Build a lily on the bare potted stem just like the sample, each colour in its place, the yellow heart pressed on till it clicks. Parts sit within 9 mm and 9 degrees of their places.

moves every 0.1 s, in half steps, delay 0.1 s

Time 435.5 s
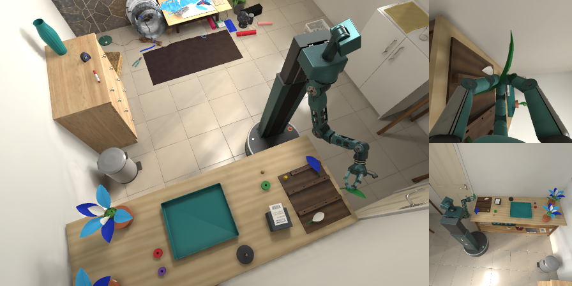C566 R702836322459519410433427515002t500490652i507504652m493504652e676846419

R601484570511446508500t500510495i494493496m505493496
R600486572510446510500i494493496m505493496
R603484571510446510500i494493496m505493496
R599484566510446510500i494493496m505493496
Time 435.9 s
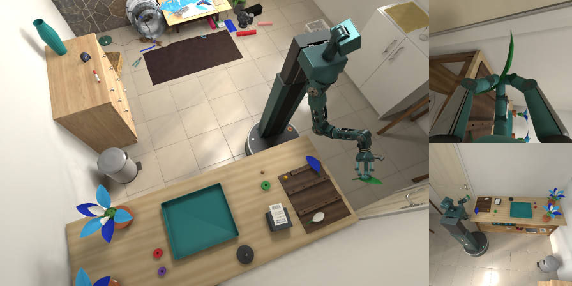C566 R724833337496525403439423482002t500490652i507504652m493504652e678847424

R594486563510450510500i494493496m505493496
R587488557508456510500i495493496m505493496
R576490551508460510500i495493496m505493496
R563492545506466509500i495492496m505493496
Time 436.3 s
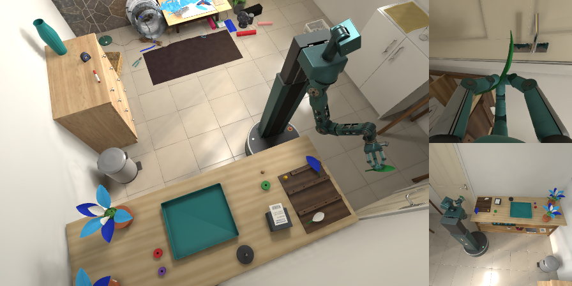C566 R745830351528532409455421458002t500490652i507504652m493504652e684844423

R553490541505470507500i495492496m505493496
R540490534503476505500i495492496m504492496
R530492526503482505500i495492496m504492497
R517496516502490502500i495492496m504492497
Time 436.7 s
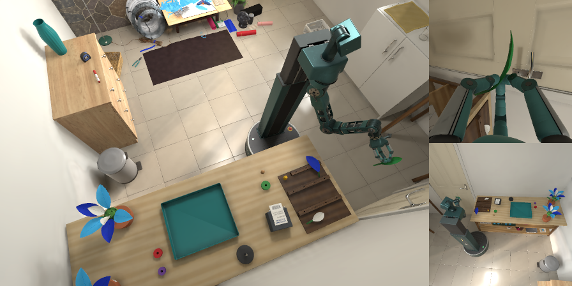C566 R756828359544537418469420448002t500490652i507504652m493504652e689841423

Ri495492496m504492497
Ri496492496m504492496
Ri496492496m504492496
Ri496492496m504492496
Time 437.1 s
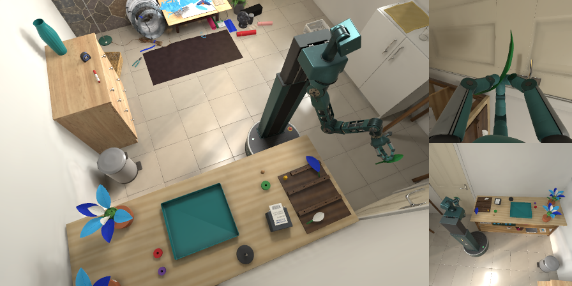C566 R758828361546537419471420447002t500490652i507504652m493504652e689841423

Ri496492496m504492496
R498500498i496492496m504492496
Ri496492496m504492496
Ri496492496m504492496
R498500500i496492496m504492496
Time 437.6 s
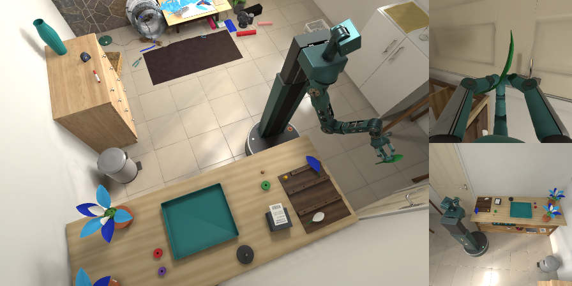C566 R757828360546537419471420447002t500490652i507504652m493504652e689841423

Ri496492496m504492496
Ri496492496m504492496
Ri496492496m504492496 B499500498
Ri496492497m504492497 B495500491
Ri496492497m504492497 B490500480
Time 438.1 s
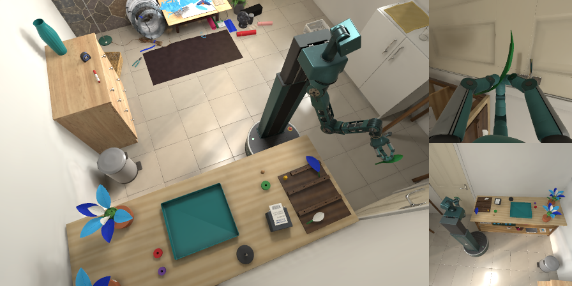C566 R756828360545537419471420447002t500490652i507504652m493504651e688841423

Ri496492497m504492497 B485500470
R498498502t500511494i496492496m504492496 B481501461
R498498500i496492496m504492496 B476501452
Ri496492496m504492496 B472501444
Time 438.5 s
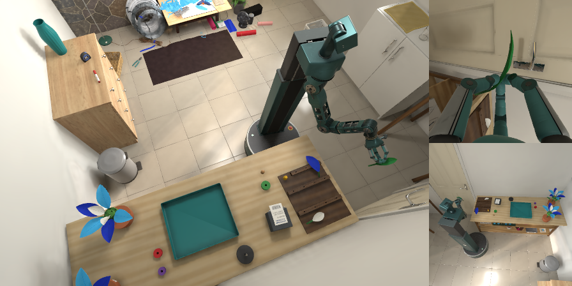C566 R741828355535537414465420451002t500490652i507504652m493504652e681841426

Ri496492496m504492496 B468502438
R498498502i496492496m504492496 B466502430
Ri496492496m504492496 B463503426
Ri496492496m504492496 B461503423
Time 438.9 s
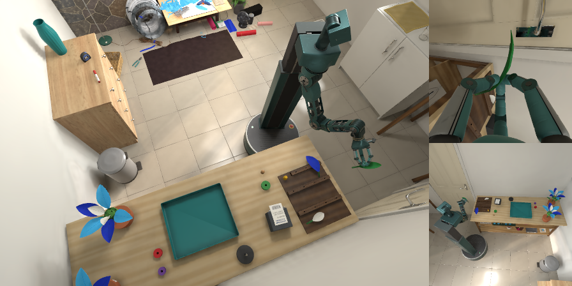C566 R712828352517537409455420459002t500490652i507504652m493504652e668841433

R500500500i496492496m504492496 B460503421
Ri496492497m504492497 B460503421
Ri496492497m504492497 B460503420
Ri496492497m504492497 B461503421
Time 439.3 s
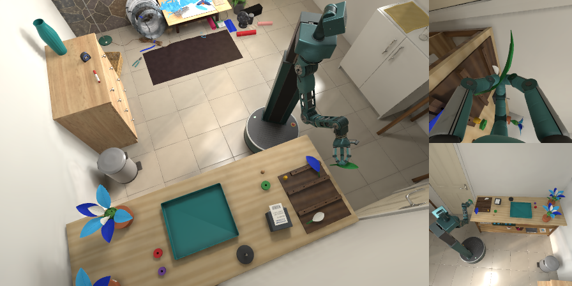C566 R679828355495537407447420471002t500490652i507504652m493504652e656841445

Ri496492496m504492496 B462503424
Ri496492496m504492496 B464503429
Ri496492496m504492496 B467503435
Ri496492496m504492496 B471502442
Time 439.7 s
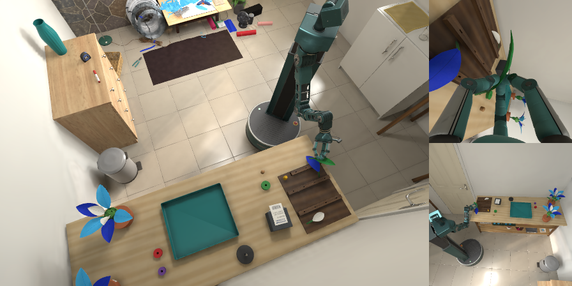C566 R650828366475537411442420483002t500490652i507504652m493504652e647841458

Ri496492496m504492496 B474502450
R502502499i496492496m504492496 B478502458
Ri496492496m504492496 B483501466
R502500499i496492496m504492496 B488501476
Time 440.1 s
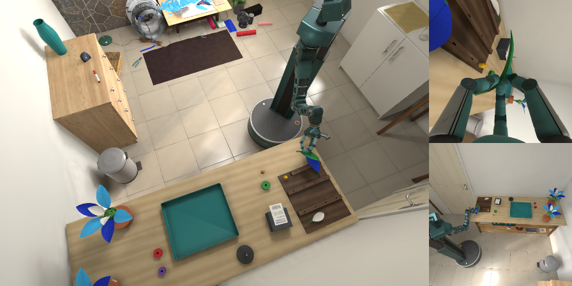C566 R635828375463537415440420491002t500490652i507504652m493504652e643841467

Ri496492497m504492497 B493501485
R502502496i496492497m504492497
Ri496492497m504492497 B503501496
Ri496492496m504492496 B508501494
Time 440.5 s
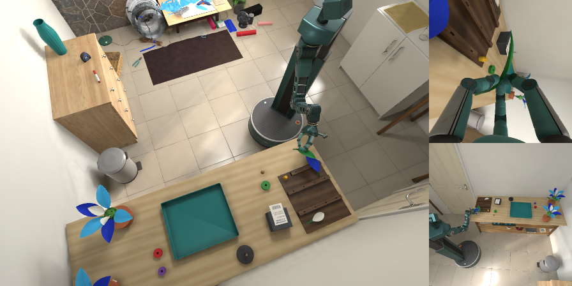C566 R633828376461537416440420492002t500490652i507504652m493504652e643841468

Ri496492496m504492496 B513501490
Ri496492496m504492496 B517501486
Ri496492496m504492496 B521500482
Ri496492496m504492496 B526500479
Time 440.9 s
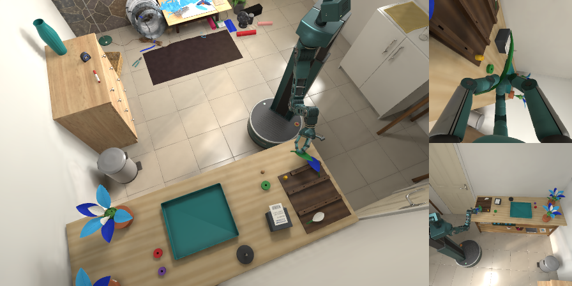C566 R625828371459537417440420494002t500490652i507504652m493504652e637841463

R497500500i496492496m504492496 B530500477
Ri496492496m504492496 B534500475
Ri496492496m504492496 B538499471
Ri496492496m504492496 B543499468
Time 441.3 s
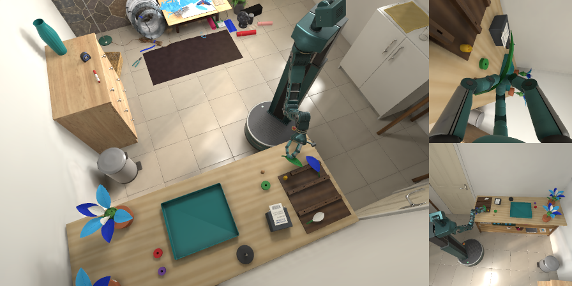C566 R607828362455537419440420497002t500490652i507504652m493504651e624841453

Ri496492497m504492497 B547498467
Ri496492497m504492497 B550498466
Ri496492497m504492497 B553498464
Ri496492496m504492496 B557497463
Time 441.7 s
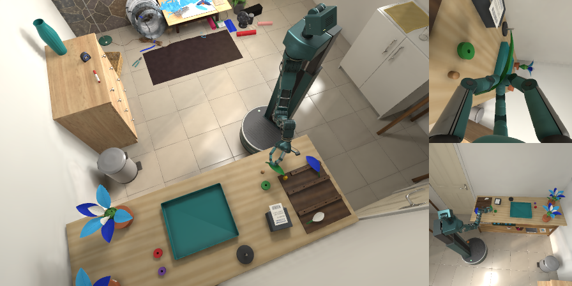C566 R578828351448537423440420502002t500490652i507504652m493504652e603841440

Ri496492496m504492496 B560497462
Ri496492496m504492496 B563497462
Ri496492496m504492496 B565496462
Ri496492496m504492496 B568496460
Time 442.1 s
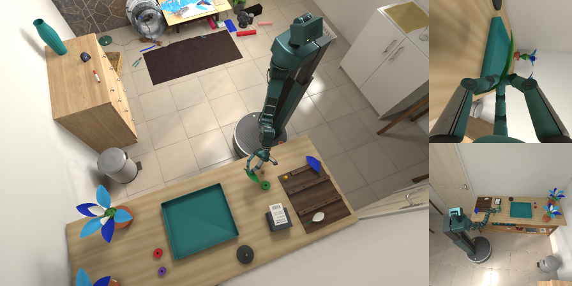C566 R540828340439537430440420509002t500490652i507504652m493504652e575841426

Ri496492496m504492496 B570496461
R497500501i496492496m504492496 B571496462
Ri496492496m504492496 B573496461
Ri496492497m504492497 B574496461
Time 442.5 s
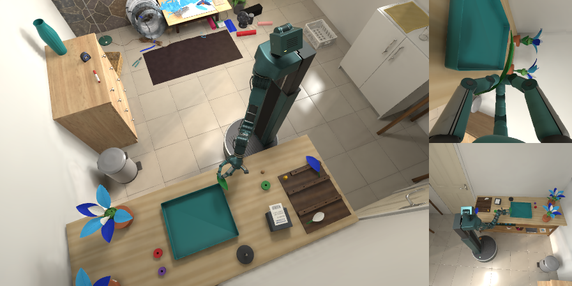C566 R496828333431537438442420517002t500490652i507504652m493504651e542841414

Ri496492497m504492497 B575496460
Ri496492497m504492497 B575496459
Ri496492496m504492496 B576496459
Ri496492496m504492496 B576496459
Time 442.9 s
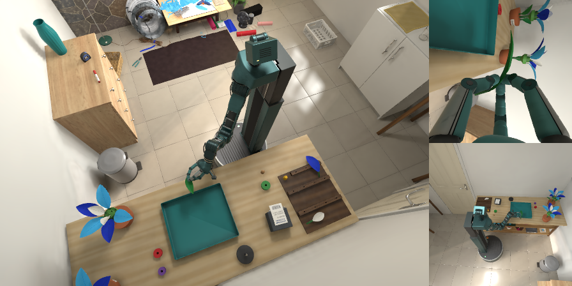C566 R449828331424537447445420524002t500490652i507504652m493504652e505841405

Ri496492496m504492496 B576496460
Ri496492496m504492496 B575497460
Ri496492496m504492496 B574497460
Ri496492496m504492496 B573497459
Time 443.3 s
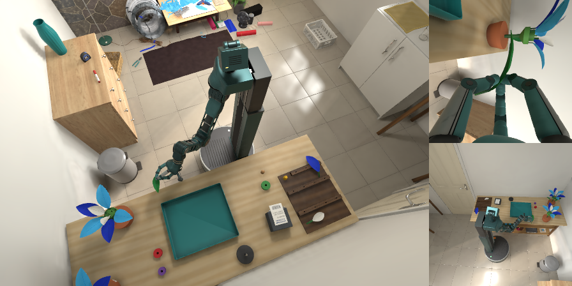C566 R403828335418537457448420531002t500490652i507504652m493504652e468841401

Ri496492496m504492496 B573497460
Ri496492496m504492496 B571497462
Ri496492496m504492496 B568497463
Ri496492497m504492497 B566497464
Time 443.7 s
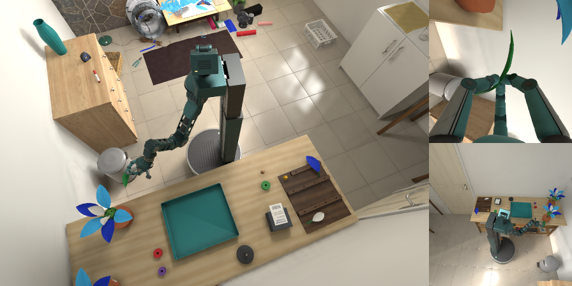C566 R360828345413537468452420537002t500490652i507504652m493504651e433841402

Ri496492497m504492497 B564497466
Ri496492497m504492497 B562498468
Ri496492496m504492496 B559498470
Ri496492496m504492496 B556498471
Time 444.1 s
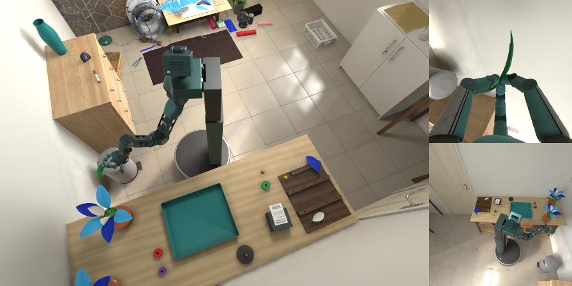C566 R323828357410537478456420542002t500490652i507504652m493504652e402841407

Ri496492496m504492496 B552498473
Ri496492496m504492496 B549499476
Ri496492496m504492496 B545499478
Ri496492496m504492496 B542499479
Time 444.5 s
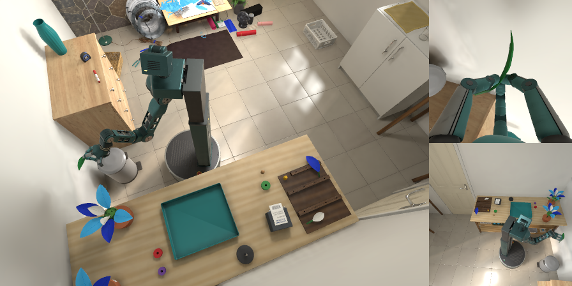C566 R296828370408537485460420546002t500490652i507504652m493504652e378841412

R502500500i496492496m504492496 B538499481
R504498497i496492496m504492496 B533500484
Ri496492497m504492497 B529500487
R504498499i496492497m504492497 B525500488
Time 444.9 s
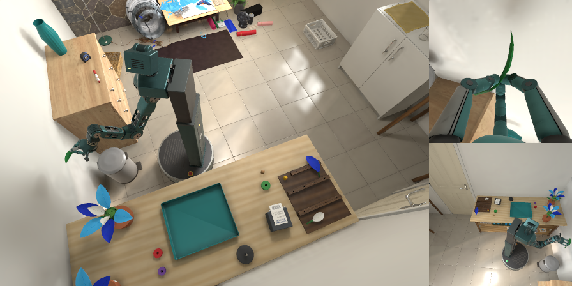C566 R277828380408537491463420548002t500490652i507504652m493504651e362841417

Ri496492497m504492497 B520500490
Ri496492496m504492496 B515500492
Ri496492496m504492496 B511500494
Ri496492496m504492496 B507500495
